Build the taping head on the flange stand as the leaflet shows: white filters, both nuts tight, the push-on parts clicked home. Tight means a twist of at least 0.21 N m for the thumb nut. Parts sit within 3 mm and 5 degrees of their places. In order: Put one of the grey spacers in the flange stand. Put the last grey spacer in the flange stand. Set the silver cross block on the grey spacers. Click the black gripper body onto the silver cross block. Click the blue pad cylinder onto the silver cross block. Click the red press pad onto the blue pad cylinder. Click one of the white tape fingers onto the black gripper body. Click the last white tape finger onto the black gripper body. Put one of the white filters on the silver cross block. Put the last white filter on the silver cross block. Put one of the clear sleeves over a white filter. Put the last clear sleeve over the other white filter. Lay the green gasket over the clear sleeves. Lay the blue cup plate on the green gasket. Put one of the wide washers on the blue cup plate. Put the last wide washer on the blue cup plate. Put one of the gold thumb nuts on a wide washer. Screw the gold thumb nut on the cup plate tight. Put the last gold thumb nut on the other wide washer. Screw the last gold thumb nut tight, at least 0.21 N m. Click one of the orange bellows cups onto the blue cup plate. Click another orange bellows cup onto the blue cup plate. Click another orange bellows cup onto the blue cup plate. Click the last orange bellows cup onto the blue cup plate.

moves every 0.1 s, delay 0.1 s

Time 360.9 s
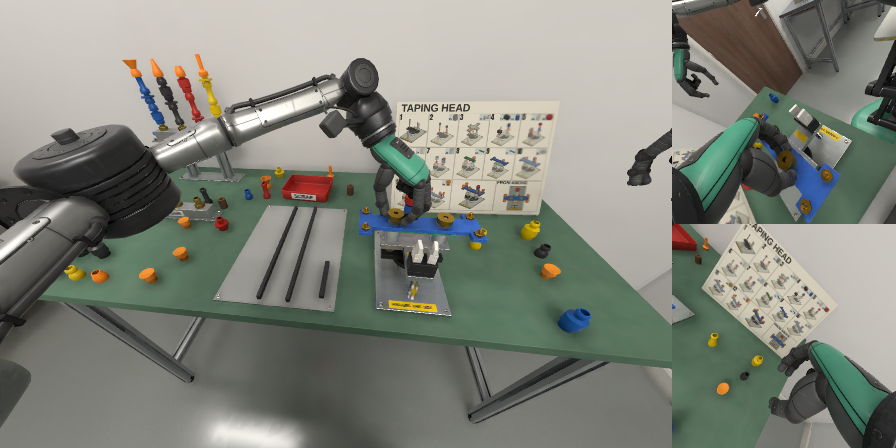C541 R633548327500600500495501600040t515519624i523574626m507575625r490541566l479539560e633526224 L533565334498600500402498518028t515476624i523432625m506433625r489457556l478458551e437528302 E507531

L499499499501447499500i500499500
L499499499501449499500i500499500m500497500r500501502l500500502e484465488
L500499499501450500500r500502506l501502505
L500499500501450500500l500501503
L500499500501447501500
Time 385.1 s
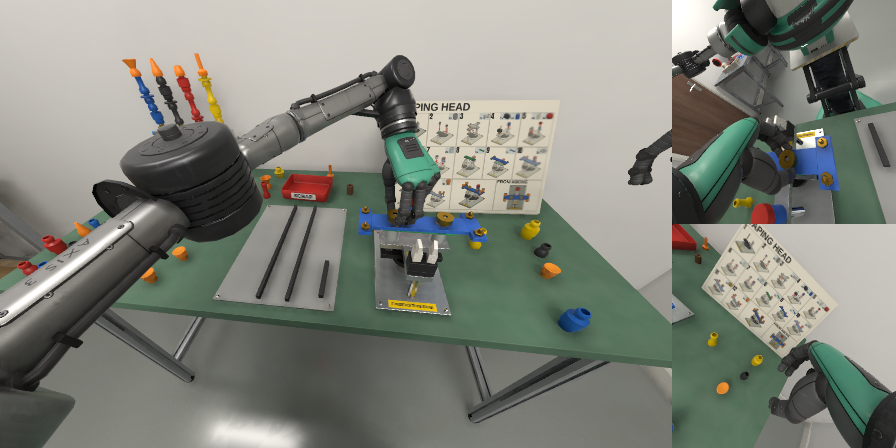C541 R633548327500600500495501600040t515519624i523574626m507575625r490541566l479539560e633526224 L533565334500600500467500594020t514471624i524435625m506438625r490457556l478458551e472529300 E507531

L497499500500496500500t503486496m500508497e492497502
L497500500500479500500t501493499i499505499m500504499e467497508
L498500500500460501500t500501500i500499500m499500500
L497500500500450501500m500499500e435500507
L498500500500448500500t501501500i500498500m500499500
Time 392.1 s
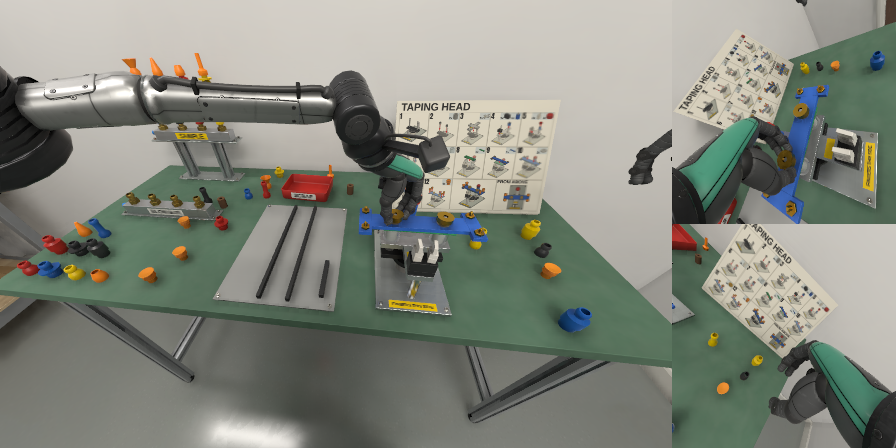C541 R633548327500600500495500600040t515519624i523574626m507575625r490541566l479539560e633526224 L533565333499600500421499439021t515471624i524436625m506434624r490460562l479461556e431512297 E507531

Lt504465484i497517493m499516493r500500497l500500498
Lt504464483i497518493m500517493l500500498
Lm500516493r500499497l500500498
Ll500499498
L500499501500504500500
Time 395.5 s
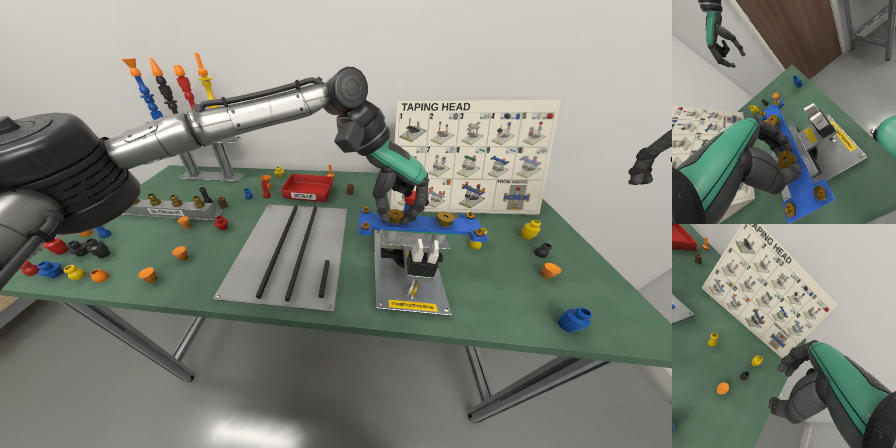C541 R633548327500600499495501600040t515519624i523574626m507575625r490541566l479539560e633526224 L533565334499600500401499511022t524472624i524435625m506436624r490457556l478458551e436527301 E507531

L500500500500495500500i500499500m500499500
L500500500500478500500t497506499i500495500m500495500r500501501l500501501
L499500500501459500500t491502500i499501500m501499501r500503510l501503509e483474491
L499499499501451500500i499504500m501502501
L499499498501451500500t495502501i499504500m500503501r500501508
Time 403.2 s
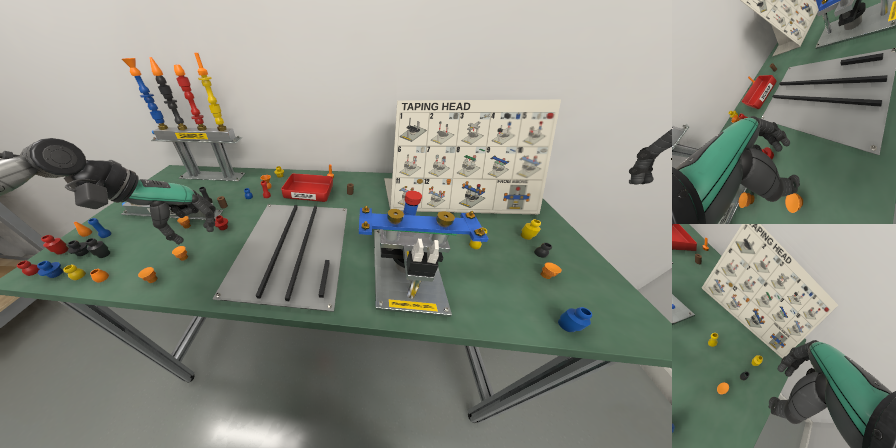C541 R633548327500600500495500600040t515519624i523574626m507575625r490541566l479539560e633526224 L419584342501600500434500425045t515483624i524423625m506423625r490460566l478461560e379536245 E507531

L466517502500491501500
L477515501500493501500
L489508501
L497503500
hold
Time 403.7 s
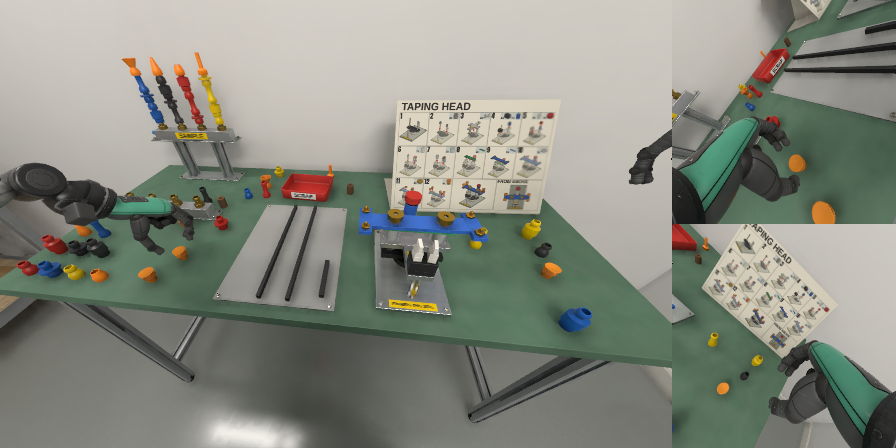C541 R633548327500600500495501600040t515519624i523574626m507575625r490541566l479539560e633526224 L410589342500600500441500420045t515483624i524423625m506423625r490460566l478461560e378537242 E507531

hold
L500506498
L501513497
L501516497
L500514499
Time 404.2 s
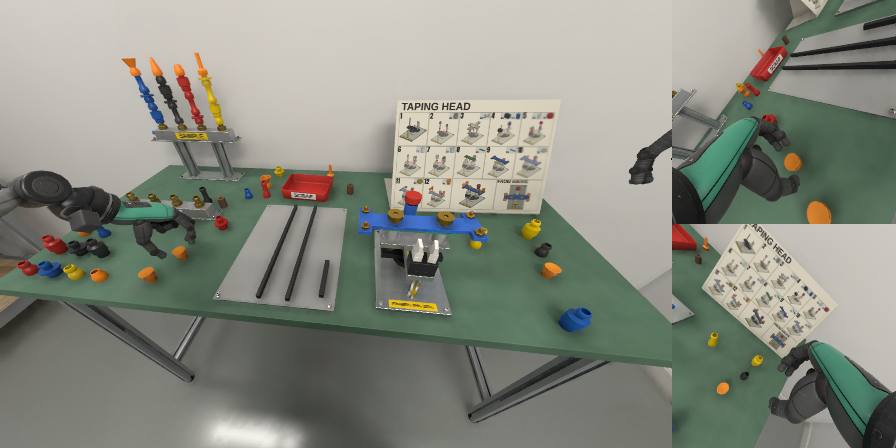C541 R633548327500600499495501600040t515519624i523574626m507575625r490541566l479539560e633526224 L411594342500600500441500420045t515483624i524423625m506423625r490460566l478461560e378537242 E507531

L500508499
L500503500
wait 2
L500500500t500498500i500503500m500502500
Lt500492500i500509500m500508500
L500501500t500488500i500512500m500511500
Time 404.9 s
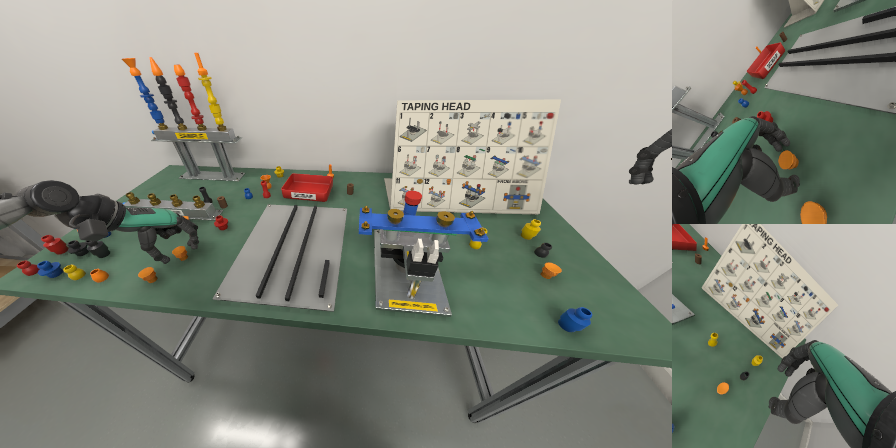C541 R633548327500600499495501600040t515519624i523574626m507575625r490541566l479539560e633526224 L410596342500600500440500420043t515482624i524424625m506424625r490460566l478461560e378537242 E507531

Lt500489500i500512500m500512500
L500500500t500491500i500506500m500505500
Lt500498500i500504500m500505500
Li499502499m500500499
Lt501496499i499505499m500502499r500499498l501500498
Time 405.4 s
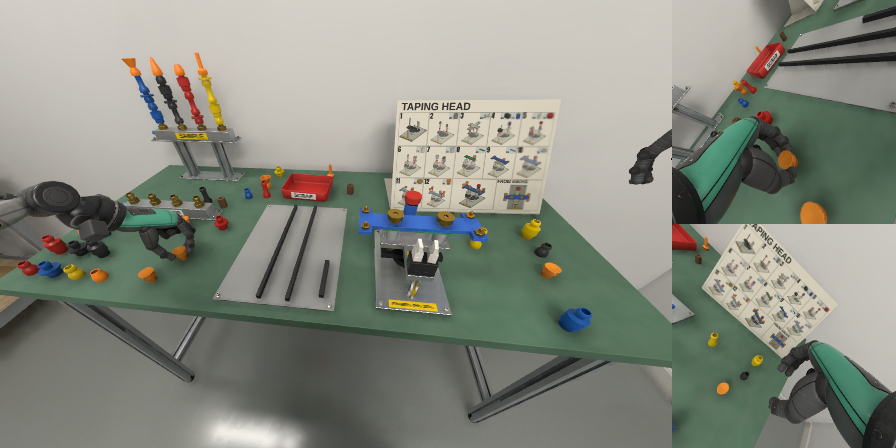C541 R633548327500600499495501600040t515519624i523574626m507575625r490541566l479539560e633526224 L410596342500600500440500420021t515472624i524436626m506436625r490460566l478461560e378537242 E507531

Lt501490497i499505498m500503498r500500497
Lm500504499l501499497
Lt501489497i499507498m500505499r500500497
Lt501491498r500500497l501500498
Lr500500497l500500498
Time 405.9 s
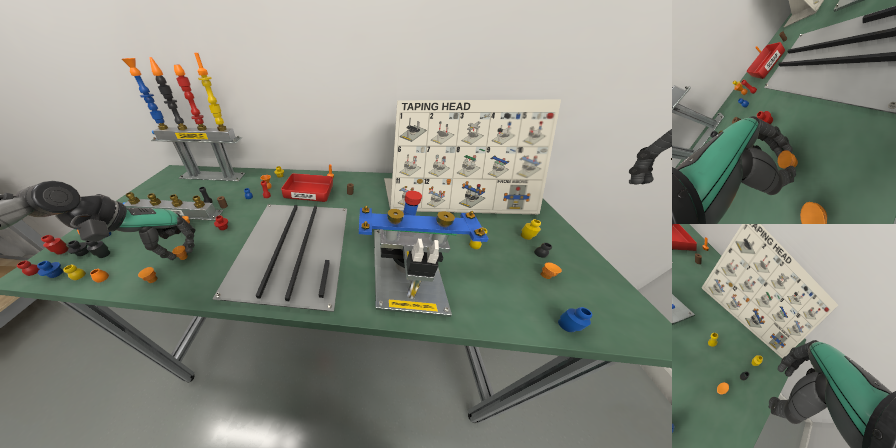C541 R633548327500600499495501600040t515519624i523574626m507575625r490541566l479539560e633526224 L410596342500600500440500420017t515470624i524437625m506437625r490460562l479460556e378537242 E507531

Lr500500497l500500498
L500498500l500500498
L503488499500499500500t501490498m500504499r500499497l500499498
L510478499
L525473497500498500500
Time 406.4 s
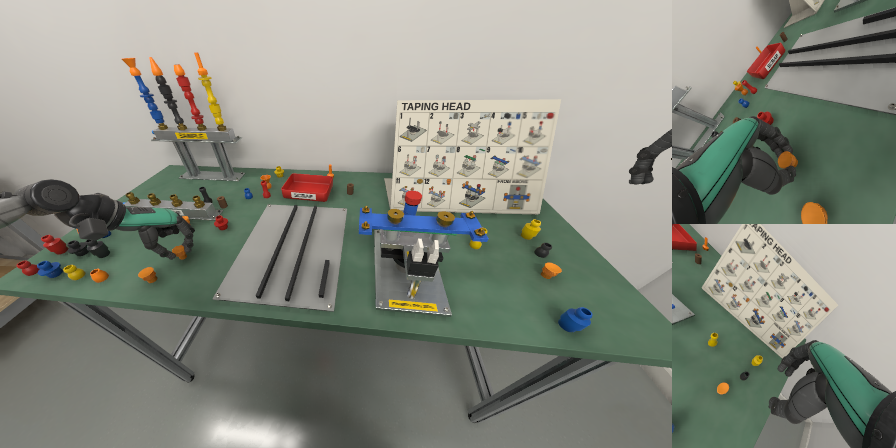C541 R633548327500600499495501600040t515519624i523574626m507575625r490541566l479539560e633526224 L412592341500600500441500419016t515469624i524438625m506438625r491459558l479459553e378537241 E507531

L540472496500497500500m500505498r499499499l500499498
L549473495500496500500
L552476494500496500500
L552478494500496500500r500499499
L553478494500496500500
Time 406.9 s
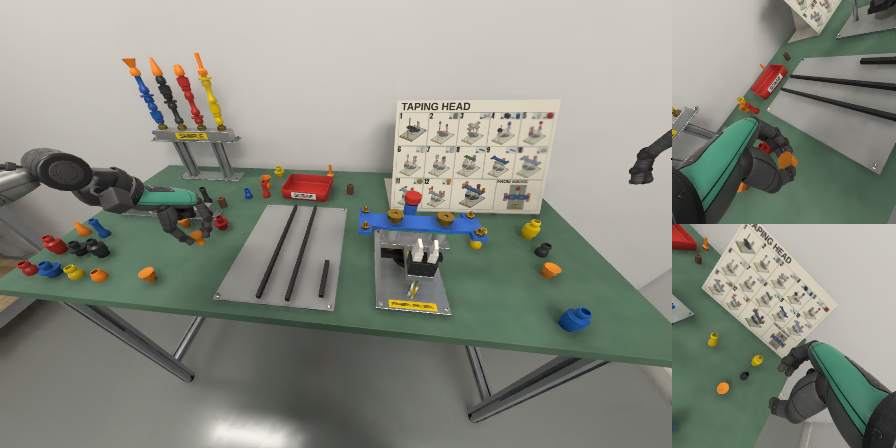C541 R633548327500600499495501600040t515519624i523574626m507575625r490541566l479539560e633526224 L437579339500600500446500416015t515469624i523439625m507439625r490458557l478458551e379536247 E507531

L553479494500496500500e507493527
L554480494500496500500e509491530
L554480494501496500500e513488533
L554482493500496500500e516489536
L554481494500496499500e520486537
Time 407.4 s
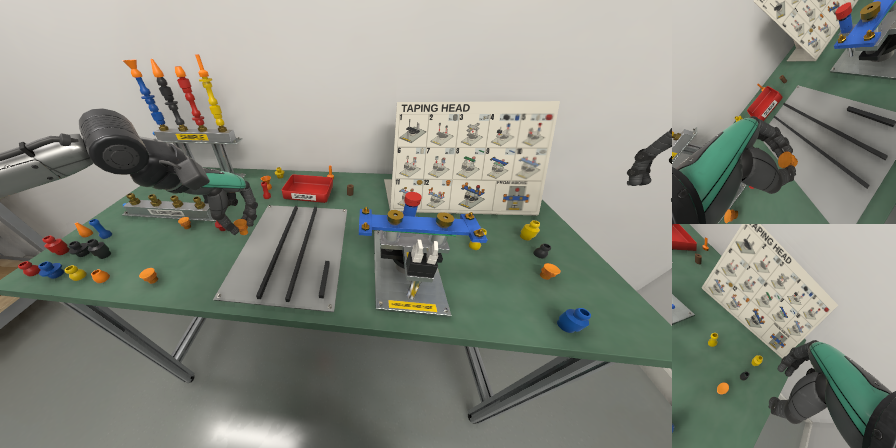C541 R633548327500600499495501600040t515519624i523574626m507575625r490541566l479539560e633526224 L462570336500600500452500412015t515469624i523439625m507439625r490458556l478458551e385531264 E507531

L554482494500497499500
L554481494501497500500
L554482494501496500500
L555483493500496499500
L555484494500496499500e544480533
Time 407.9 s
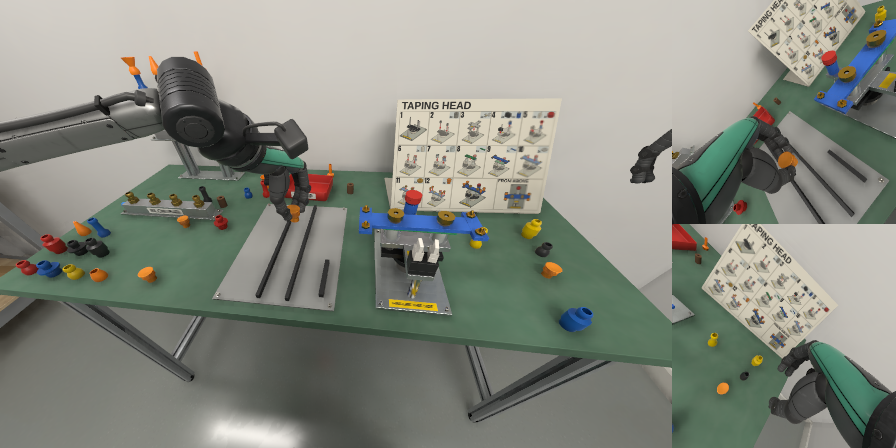C541 R633547327501600500495501600040t515519624i523574626m507575625r490541566l479539560e633526224 L491560332500600500458500409015t515469624i523439625m507439625r490458556l478458551e402523284 E507531

L554486494500496500500e545479529
L550487494501497500500e546481523
L540494494500498500500
L528498496500498499500
L514501498
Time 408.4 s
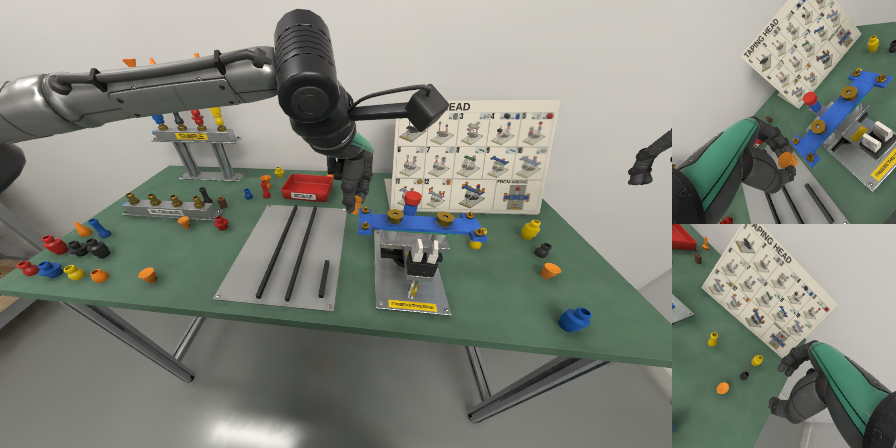C541 R633548327500600499495501600040t515519624i523574626m507575625r490541566l479539560e633526224 L516555329500600500463500407015t515469624i523439625m507439625r490458556l478458551e422515295 E507531

hold
hold
hold
hold
hold
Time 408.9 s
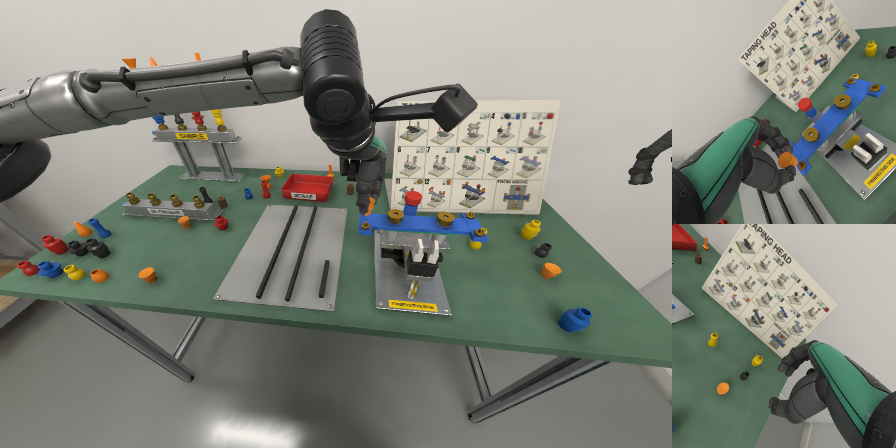C541 R633548327500600499495501600040t515519624i523574626m507575625r490541566l479539560e633526224 L518555329501600500464500407015t515469624i523439625m507439625r490458556l478458551e423515295 E507531

L500501500
L500503500
L501504499
L501505499
L500505499500500501500
L500506500
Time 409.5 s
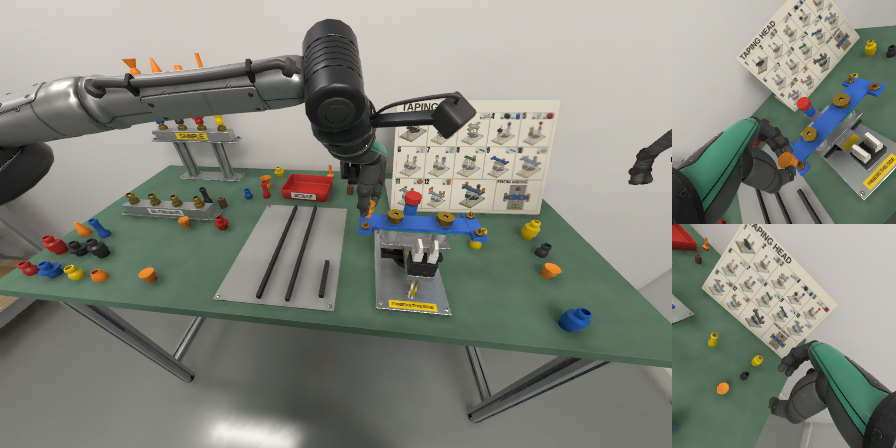C541 R633548327500600499495501600040t515519624i523574626m507575625r490541566l479539560e633526224 L518557329500600500464500407015t515469624i523439625m507439625r490458556l478458551e424516296 E507531

L500505500
L500505499t502490497i500505499m499505498r500499499
L500505499
L500506500
L499506500
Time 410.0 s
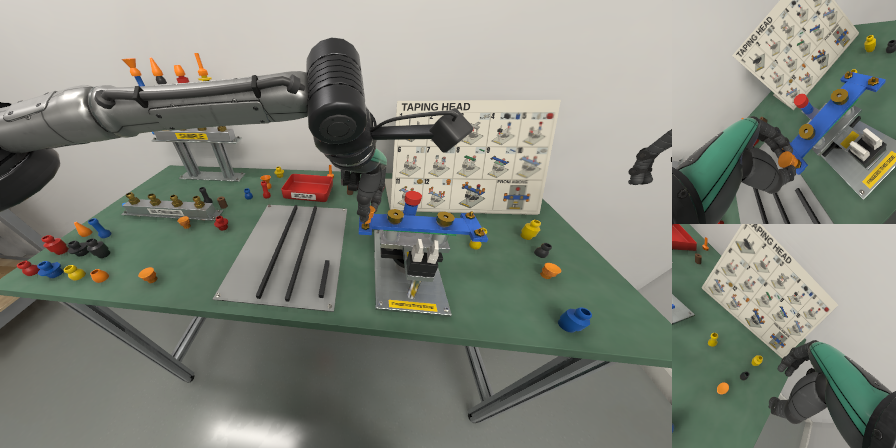C541 R633548327500600499495501600040t515519624i523574626m507575625r490541566l479539560e633526224 L518560329500600500464500407015t516468624i524438626m506439624r490457556l478458551e424518296 E507531

L499505500t500495498i499504499m500502499
L500500500t500494498m500503499
Lm500503499
L500497500i499504499m500503499
Lr500500501
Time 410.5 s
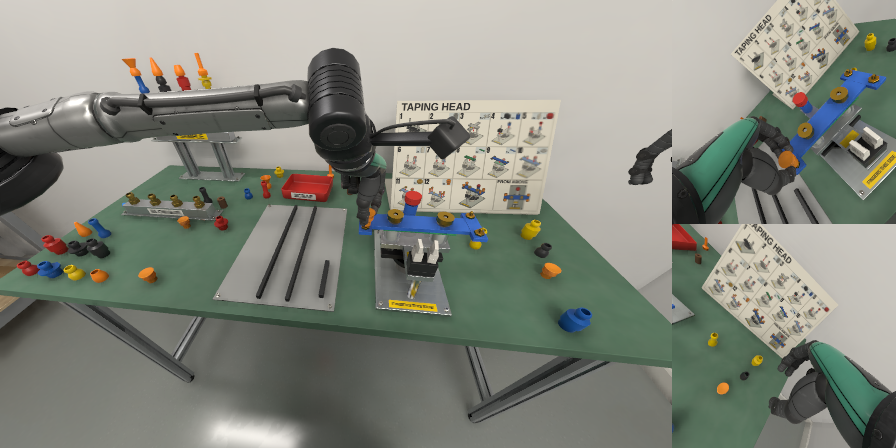C541 R633548327500600499495501600040t515519624i523574626m507575625r490541566l479539560e633526224 L518561329500600500464500407017t515470624i525438626m506439625r490457556l478458551e424518296 E507531

hold
hold
L500501499
L500502498500500499500t501489497i498506498m500505498
L501501499t501488497i498507498
L501500500r499500499
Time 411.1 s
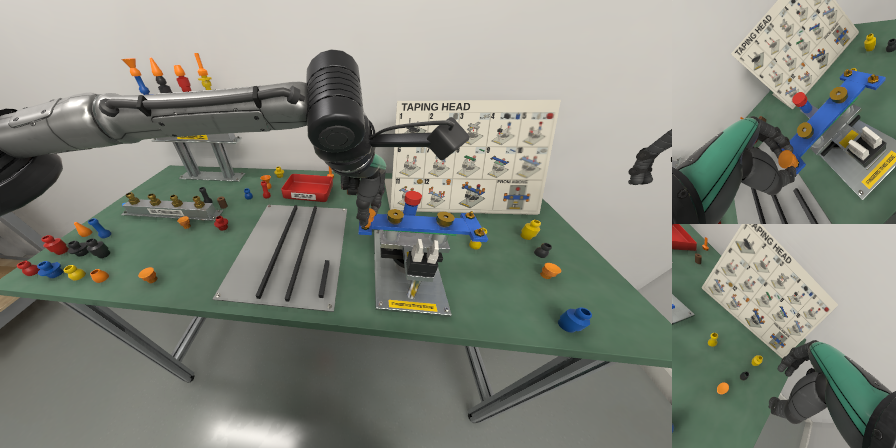C541 R633548327500600499495501600040t515519624i523574626m507575625r490541566l479539560e633526224 L519561329501600500464500407018t515470624i524437626m505438625r490457556l478458551e423518296 E507531

L501500501
L501500502
L500500502
L499500502t501487497
L498500502t501485496i499508498m500506498
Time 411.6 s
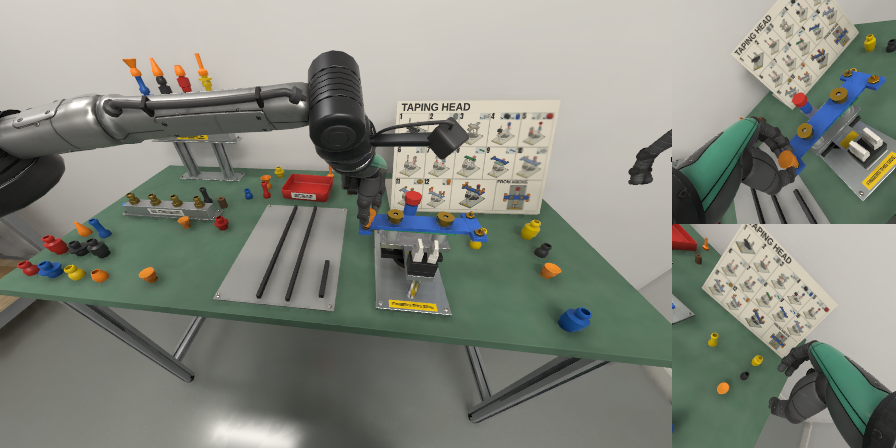C541 R633548327500600500495500600040t515519624i523574626m507575625r490541566l479539560e633526224 L519561329500600500464500407018t515471624i524437626m505439625r489457556l478458551e424518296 E507531

L498500502t502483495i499509497m500506497
L497500501i498509497m500507497
L497500500
L498499498
hold
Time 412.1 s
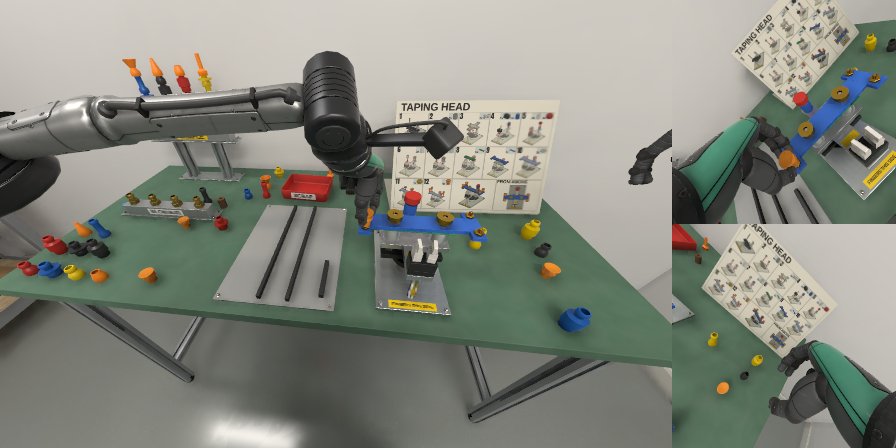C541 R633548327500600499495501600040t515519624i523574626m507575625r490541566l479539560e633526224 L518561329501600500464500407017t516470624i524437626m505439624r489457556l478458551e422519296 E507531

L499500497
L500500497
L502500497
L503499498t500484495i498511497
L503499499
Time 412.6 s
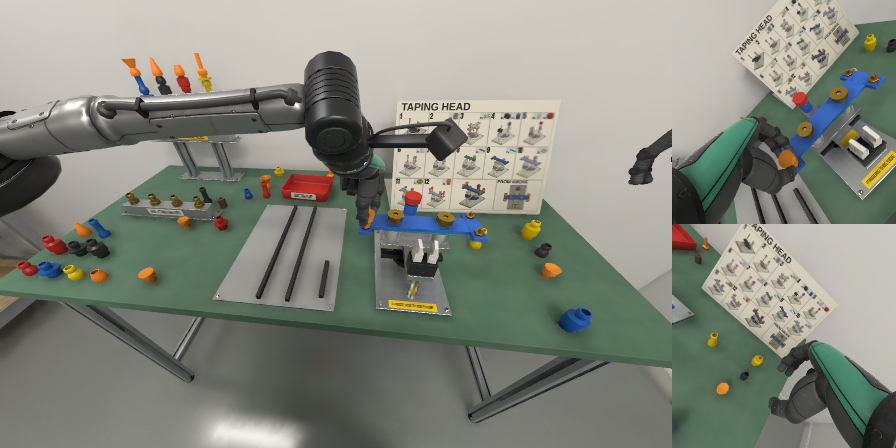C541 R633548327500600499495501600040t515519624i523574626m507575625r490541566l479539560e633526224 L518561328501600500464500407017t516470624i524437626m505438625r489457556l478458551e423518296 E507531

L503500500
L502500501
L501500502
L500499503
L499499503
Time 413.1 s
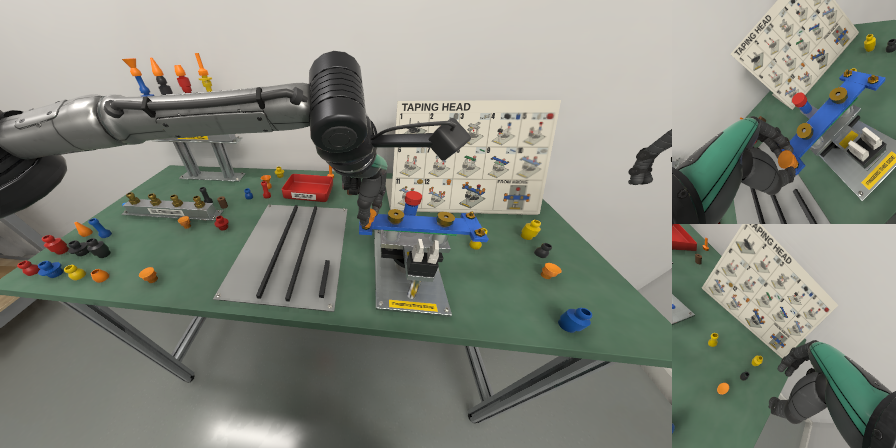C541 R633548327500600500495500600040t515519624i523574626m507575625r490541566l479539560e633526224 L519561329500600500464500407017t514471624i524438626m505439625r489457556l478458551e424519296 E507531

L498499503
L497499502
L498499500
L500500499
hold
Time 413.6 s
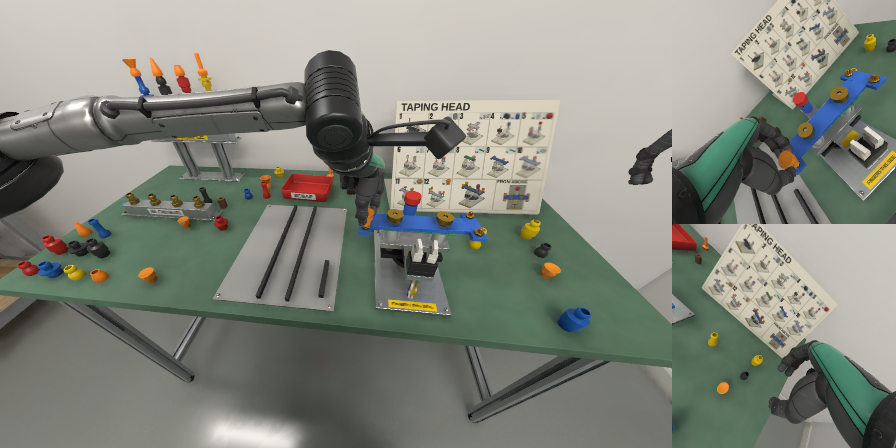C541 R633548327500600499495501600040t515519624i523574626m507575625r490541566l479539560e633526224 L518561329501600500464500407017t515470624i524438626m505439625r489457556l478458551e423519296 E507531

L500500499t502488497i498507498m501504498
hold
hold
Lm500505498
L500501500
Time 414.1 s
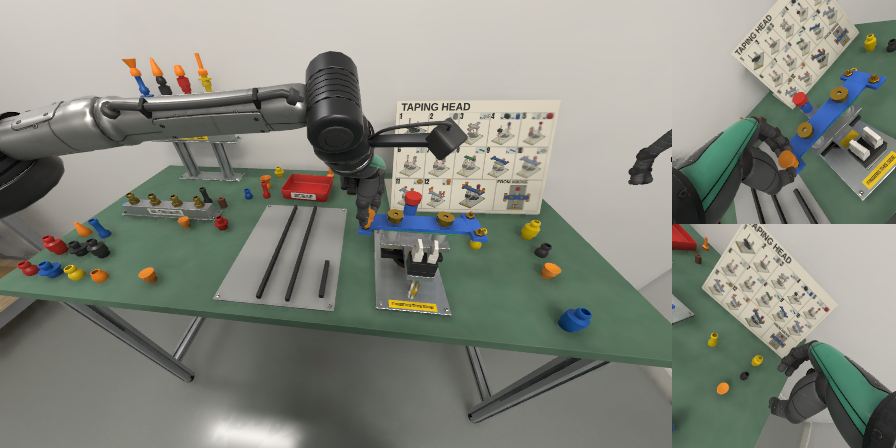C541 R633548327500600499495501600040t515519624i523574626m507575625r490541566l479539560e633526224 L518561329501600500464500407018t515471624i524438626m506438624r489457556l478458551e423519296 E507531

L500503500
L500504500
L500505500
L500500500t502486496i498509497m500506498
Lt502485496
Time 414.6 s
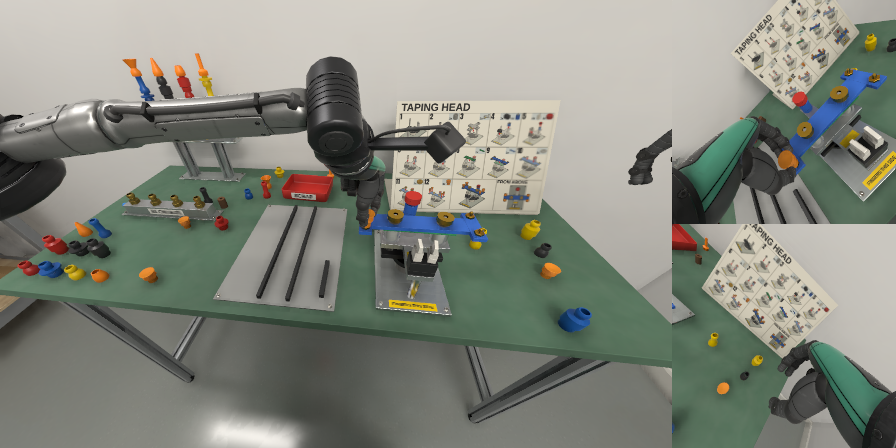C541 R633548327500600500495500600040t515519624i523574626m507575625r490541566l479539560e633526224 L518562329501600500464500407018t515471624i524438626m506438624r489457556l478458551e423519296 E507531

L500500500
hold
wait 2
Lt502483495i498510497m500507497
Lt503474491i498515495m500511495
L500501500t503472489i497516494m500512494
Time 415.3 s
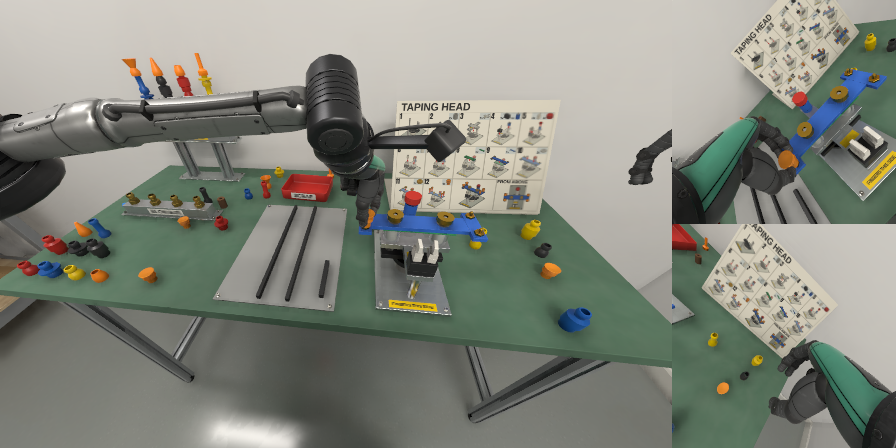C541 R633548327500600500495501600040t515519624i523574626m507575625r490541566l479539560e633526224 L518562329501600500464500407017t515470624i524438626m506439624r489457556l478458551e423519296 E507531

L500503500
hold
L500504499t504469487i497518493m499514494
Lt505466485i497520492m499515493
L500504500t506463482i496521491m499517492
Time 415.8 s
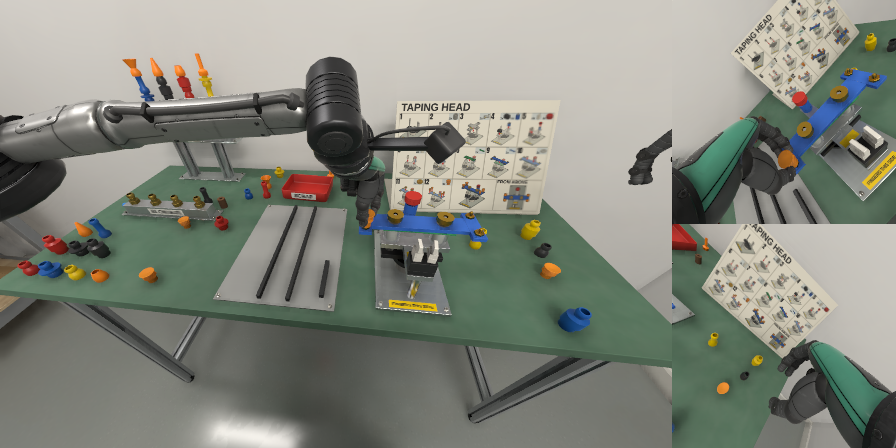C541 R633548327500600500495500600040t515519624i523574626m507575625r490541566l479539560e633526224 L518562329501600500464501407016t515469624i525438626m506439624r489457556l478458551e423519296 E507531

Li495521491
hold
L500504500
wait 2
L500505500
hold
